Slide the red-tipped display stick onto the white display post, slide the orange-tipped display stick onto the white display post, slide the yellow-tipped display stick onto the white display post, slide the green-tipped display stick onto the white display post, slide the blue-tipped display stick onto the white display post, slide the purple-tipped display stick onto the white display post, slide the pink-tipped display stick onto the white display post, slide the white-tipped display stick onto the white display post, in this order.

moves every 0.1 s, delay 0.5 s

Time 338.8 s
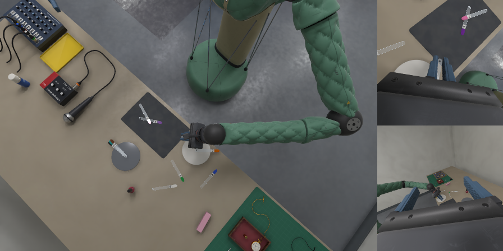C579 R421634362551507414414503450110e392716501 L495755281440580506510500600012e653701294

L501504501
hold
hold
hold
hold
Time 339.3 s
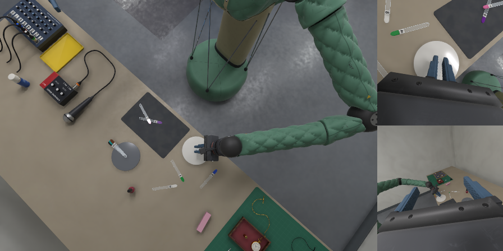C579 R421634362551507414414503450110e392716501 L509757267440580501503500600012e664690295

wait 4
L499499502
L499501502
L500502501
L500503501
L500503501
L500504502
L500504501
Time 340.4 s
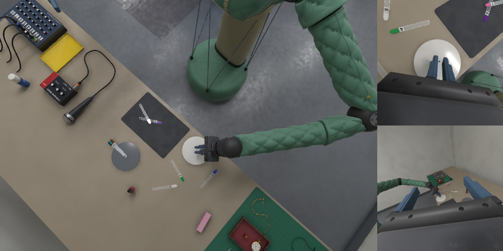C579 R421634362551507414414503450110e392716501 L510758267440580502502500600012e664690295

L500504501
L501503501
L501503501
L500504501
L500503501
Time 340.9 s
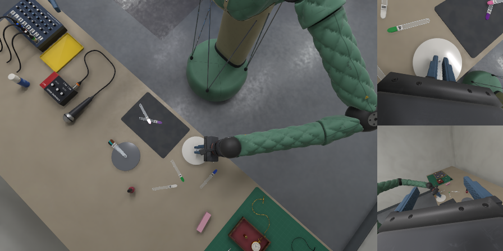C579 R421634362551507414414503450110e392716501 L509761268440580502502500600012e663692296

hold
hold
hold
L500498502500500500510
hold
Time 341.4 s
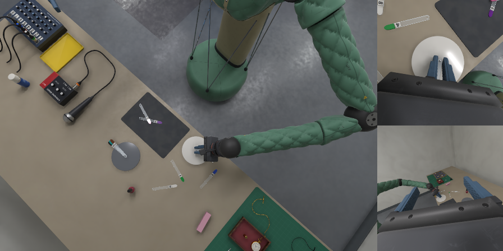C579 R421634362551507414414503450110e392716501 L509764267440580502502500600012e663693296

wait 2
L500496501
L500492501
L500487501
L500483501
L496482499500505500500
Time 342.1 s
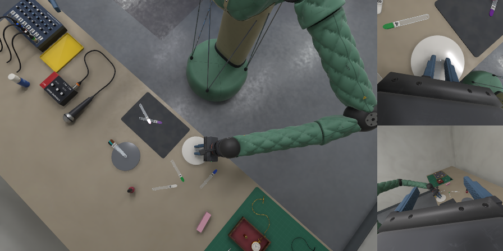C579 R421634362551507414414503450110e392716501 L509764268440580502502500600022e663694296

L487484496500513500500
L477489492500522501500
L469494488500530501500
L467497487500533501500
L465497488501534501500
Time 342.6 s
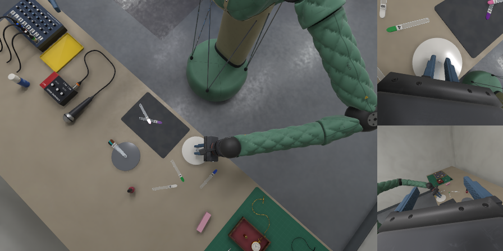C579 R421634362551507414414503450110e392716501 L509760268440580502502500600022e663692295

L467498489501533501500
L468500489500532502500
L473506489500529501500
L479513492500522500500
L487515495500514500500
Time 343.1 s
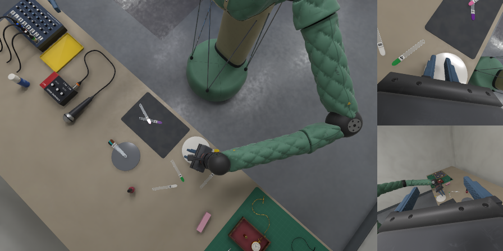C579 R421634362551507414414503450110e392716501 L497756262445579526543500590022e646702291

L495513498499506500500
R502498502 L500508500
hold
hold
L500498501
